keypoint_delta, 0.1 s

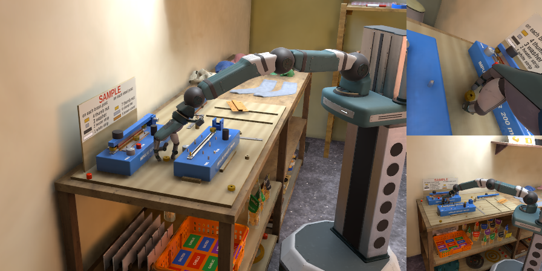R -128 673 1475, 0 100 0, -94 0 -35, 21, tips 15 21 124, 15 72 125, 7 43 74. Base. Camera 701, 0 37 93, 100 -1 0

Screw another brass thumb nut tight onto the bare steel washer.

R500500500495500498505500502t500506500i500496500m500500500 B500500500
